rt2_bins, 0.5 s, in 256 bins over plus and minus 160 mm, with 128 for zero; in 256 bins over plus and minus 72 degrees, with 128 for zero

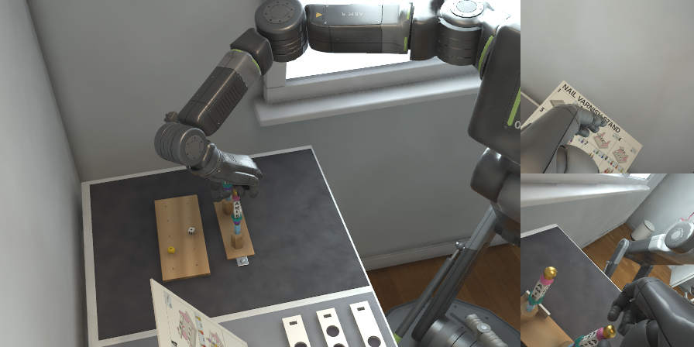R 386 -428 159, -1 1 -100, -95 31 1, 12, tips 17 28 106, 18 66 108, 7 43 74, -10 40 66, -22 39 59. L 511 105 387, -5 -98 -17, -100 5 1, 96, tips 15 12 123, 21 -106 124, 4 -106 125, -13 -107 122, -28 -104 102. Base. Camera 944 234 1088, -48 -51 -71, -73 69 0

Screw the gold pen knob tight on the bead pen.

0 128 129 128 128 128 127 243 128 132 128 128 123 128 128 128 128 128 128 128 128 128 128 128 128 128 128 128 128 0 128 128 128 128 128 128 128 128 128 128 128 128 128 128 128 128 128 128
